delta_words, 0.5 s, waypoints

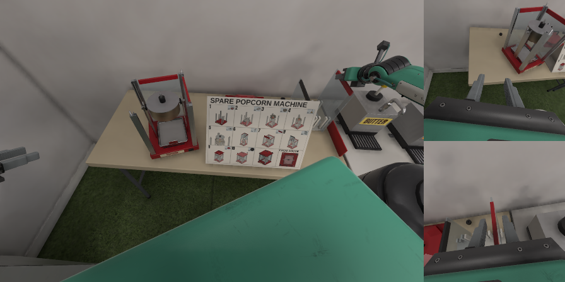R 576 429 659, 6 61 79, 100 0 -7, 32. L -508 391 240, 26 58 78, 95 1 -32, 40. Base. Head -24 54. Camera 681, 0 81 59, 100 0 0

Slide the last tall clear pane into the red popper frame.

R down 7 away 1 L right 0 B500500500
